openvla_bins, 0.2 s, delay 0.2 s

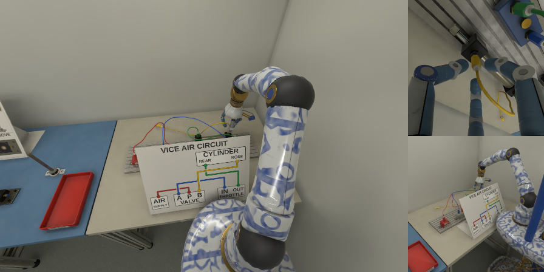R 132 -47 852, -9 65 75, -90 27 -34, 28, tips 0 -21 146, 19 11 147, -19 11 147. Base. Head -8 50. Camera 735, 0 -64 -77

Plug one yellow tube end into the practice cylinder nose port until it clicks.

128 128 128 127 129 128 48 128 128 128 128 128 128 128 128 128 128 128 128 128 128
